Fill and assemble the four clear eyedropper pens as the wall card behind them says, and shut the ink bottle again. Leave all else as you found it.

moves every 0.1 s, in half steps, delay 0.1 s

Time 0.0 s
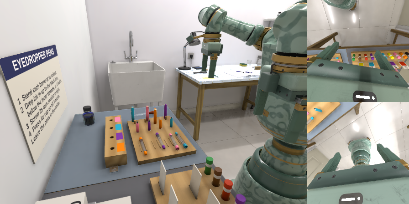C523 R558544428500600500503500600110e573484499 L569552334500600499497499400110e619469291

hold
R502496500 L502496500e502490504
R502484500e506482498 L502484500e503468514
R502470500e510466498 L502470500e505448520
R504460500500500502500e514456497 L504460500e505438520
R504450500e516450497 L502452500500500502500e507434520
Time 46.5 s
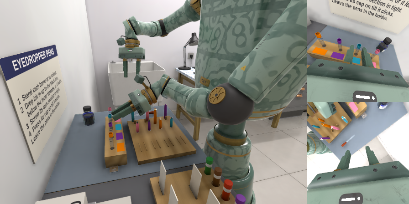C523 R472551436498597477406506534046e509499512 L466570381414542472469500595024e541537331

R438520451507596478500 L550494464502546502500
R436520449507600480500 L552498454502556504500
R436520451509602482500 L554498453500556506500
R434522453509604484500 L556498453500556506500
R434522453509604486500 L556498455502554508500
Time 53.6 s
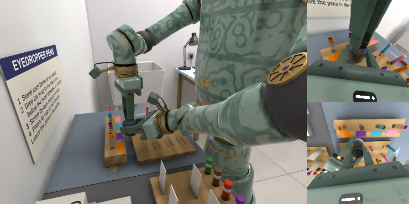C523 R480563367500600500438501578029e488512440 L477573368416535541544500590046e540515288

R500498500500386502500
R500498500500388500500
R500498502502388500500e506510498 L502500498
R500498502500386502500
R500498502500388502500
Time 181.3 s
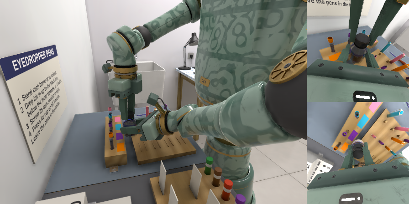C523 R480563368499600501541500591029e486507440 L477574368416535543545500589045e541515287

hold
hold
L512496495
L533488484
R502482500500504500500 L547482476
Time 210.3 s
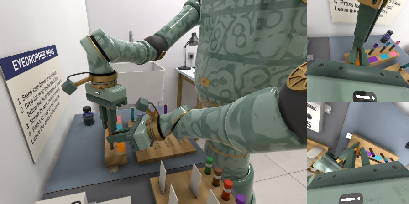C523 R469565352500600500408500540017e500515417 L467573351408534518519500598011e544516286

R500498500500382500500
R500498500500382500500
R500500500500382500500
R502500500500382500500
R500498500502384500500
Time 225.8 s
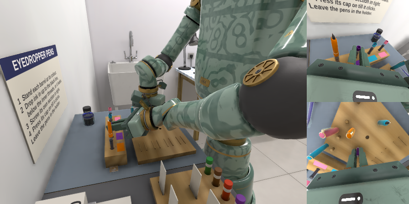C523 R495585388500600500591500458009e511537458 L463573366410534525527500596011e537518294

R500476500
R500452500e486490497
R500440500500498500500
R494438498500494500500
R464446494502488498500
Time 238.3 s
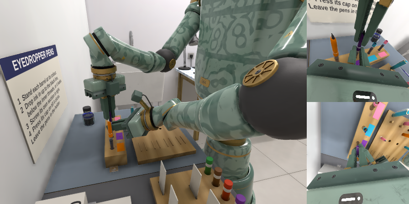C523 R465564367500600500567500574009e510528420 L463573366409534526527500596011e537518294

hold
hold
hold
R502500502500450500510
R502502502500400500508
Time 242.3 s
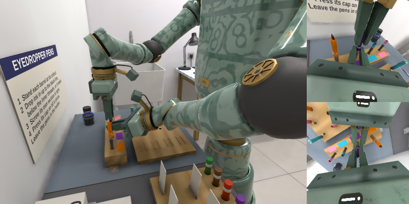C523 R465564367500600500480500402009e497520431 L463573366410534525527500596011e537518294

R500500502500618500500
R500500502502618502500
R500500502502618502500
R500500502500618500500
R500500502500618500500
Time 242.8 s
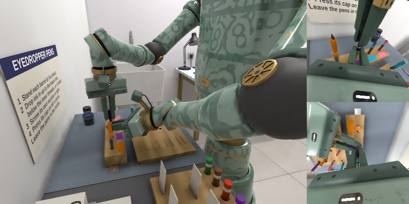C523 R465564367500600499403500476009e499522430 L463573366409534526527501596011e537518294

R500502502500618500500e515510489
R502502502500618500500
R502502502502618500500
R502502502502616500500
R502502502500616500500
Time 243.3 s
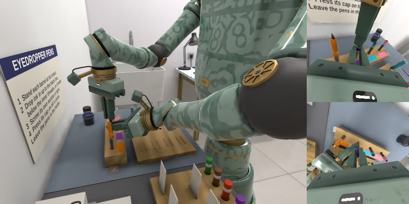C523 R465564367500600500436500576009e502524427 L463573366409534526527500596011e537518294

R502502502500618500500
R502502502500618500500
R502502500500618500500
R502502500500618500500
R502502500500610500500
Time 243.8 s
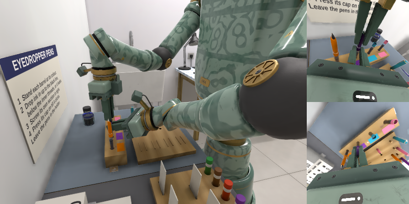C523 R465564367500600500541500591009e508527422 L463573366409534526527500596011e537518294

R502502500500568500500
R502502500500524500500
hold
hold
R502502500500450500510
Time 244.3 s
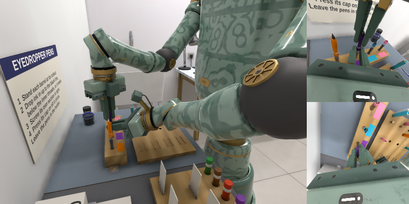C523 R465564367500600500567500574009e510527420 L463573366409534525527500596011e537518294

R502502500500400498508
R500500500500382498500
R500498500500382500500
R500498500500382500500
R500498500500382498500
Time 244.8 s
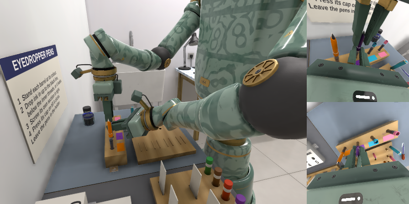C523 R465565367499600500481500598017e506526424 L463573366410534525527500596011e537518294

R500498500500382498500
R500500500500382498500
R500500500500382500500
R502498500500382500500
R502498502500384498500
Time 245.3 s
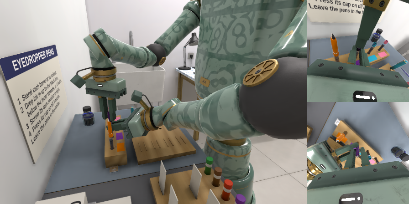C523 R465565367500600500401500514017e500523429 L463573366410534525527500596011e537518294

R500498500500382498500
R500500500500382500500
R500500502500382500500
R500498500500384500500
R500498500500382500500
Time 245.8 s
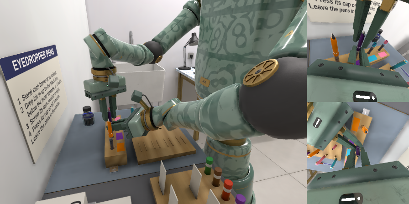C523 R465564367500600500444500417017e497521431 L463573366410534525527500596011e537518294

R500500500500380498500e498500502
R500498500500382498500
R502498500500382500500
R500498500500382500500
R500500500500382500500
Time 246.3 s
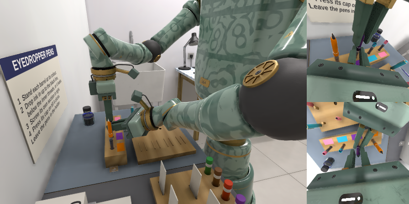C523 R465564367500600500550500413017e496520431 L463573366410534525527500596011e537518294

R500500500500382498500
R502500500500382498500
R500498500500388500500
R500498500500430500500
hold
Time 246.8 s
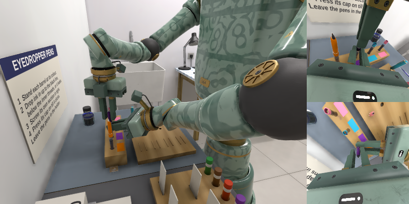C523 R465564367500600500600500492017e494518432 L463573366410534525527500596011e537518294

hold
hold
R500500502498550500483e506506498
R500500502498600500500
R498500502500616500500
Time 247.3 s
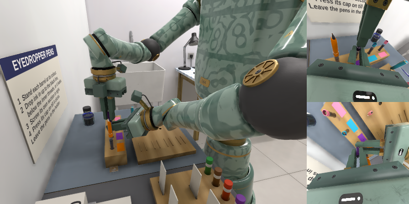C523 R465564367500600500591499458009e495519432 L463573366410534525527500596011e537518294

R498500500502616500500
R498500502502620502500
R498500502500618502500
R500500502500618502500e508510498
R498500504500618502500
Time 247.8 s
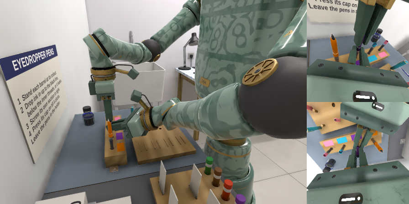C523 R465565367500600500502500400009e496520431 L463573366410534525527500596011e537518294

R498500502500618500500
R498500504500618500500
R500500504500620502500
R500500504502618502500e510510494
R500500504502616500500
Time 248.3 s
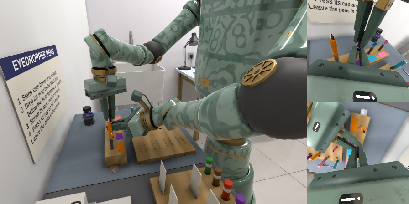C523 R465565367500600499411500455009e498522430 L463573366410534525527501596011e537518294

R500500504500618500500
R500500504500618500500
R502500504500618500500
R502500502502618500500e517510489
R502500502502618500500
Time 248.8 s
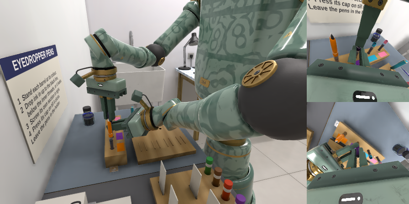C523 R465565367500600499420500560009e501524428 L463573366409534526527501596011e537518294

R502500502500618500500
R502500502500616500500
R502500502500618500500
R502502500500618500500
R502502500500620500500
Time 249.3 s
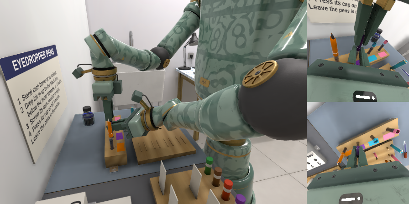C523 R465565367499600500520501598009e506527425 L463573366409534526527500596011e537518294

R502502500500610500500
R502502500500568500500
hold
hold
hold
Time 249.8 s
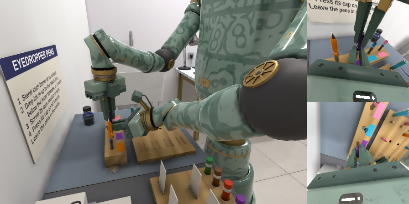C523 R465565367499600500567500574009e509528422 L463573366409534526527500596011e537518294

R502500500500450498510
R502500500500400498508
R500500502500382500500
R500500502500382500500
R500498500500382500500
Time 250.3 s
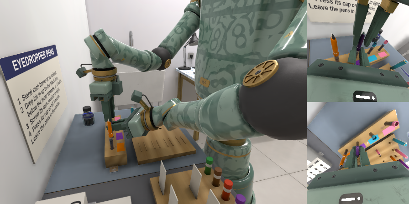C523 R465565367500600500491500600017e505526425 L463573366410534525527500596011e537518294

R500498500500382500500
R500500500500382500500
R502500500500382498500
R500498500500384498500
R500500500500384500500
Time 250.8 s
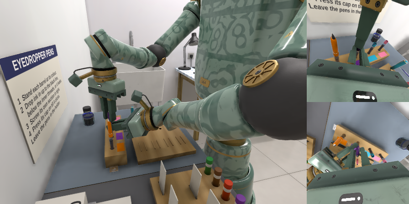C523 R465565367500600500407500536017e500523429 L463573366410534525527500596011e537518294

R500500500500382500500
R500498500500382500500
R500498502500384500500
R500498500500382500500
R500498500500382500500
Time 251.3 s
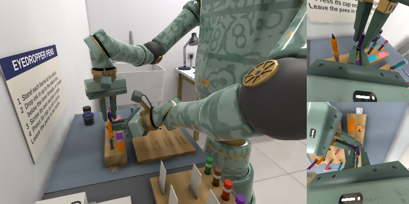C523 R465565367500600500427500431017e497521431 L463573366410534525527500596011e537518294

R500500502500382500500
R500500500500382500500
R500500500500382500500e500498500
R500498500500382500500
R502498500500382500500
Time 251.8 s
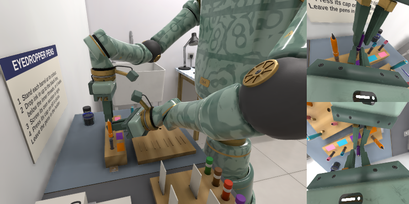C523 R465565367500600500530500405017e496520432 L463573366410534525527500596011e537518294

R500500502500382500500
R500500500500382500500
R500500500500382500500
R500498500500390498500e500500500
R500498500500432500500
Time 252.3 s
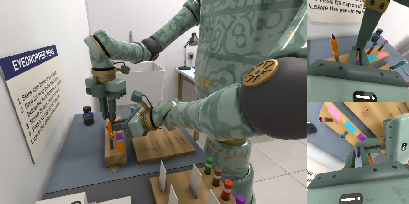C523 R465565367500600500599500483017e495519432 L463573366409534525527500596011e537518294

R502500500500476500500
hold
hold
R500498500500550500483
R500500500500600500500
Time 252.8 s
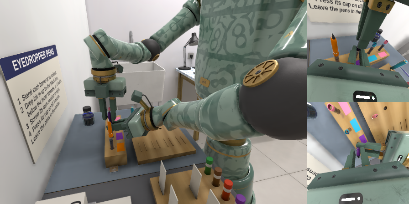C523 R465565367500600500598500479012e495519432 L463573366410534525527500596011e537518294

R502500500500616500500
R500500502500616502500
R500500502500616502500
R500500502500618500500e508506494
R498500500500618500500
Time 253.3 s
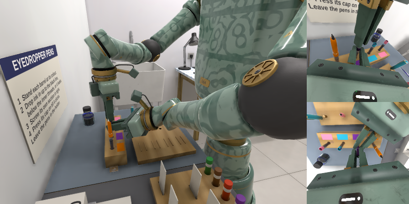C523 R465565367501600500525499403009e496520432 L463573366410534525527500596011e537518294

R498500500502618500500
R498500502502616502500
R500500502500616502500
R500500502500618502500
R498500502500618500500e510510492
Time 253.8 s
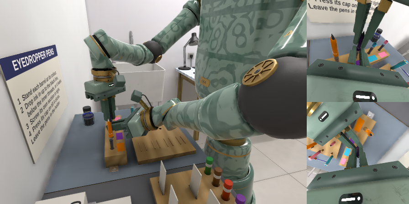C523 R465565367500600500424500435009e498521431 L463573366410534525527501596011e537518294

R498500502500618500500
R498500502502618500500
R500502502502618502500
R500502502500616502500
R500502502500618500500
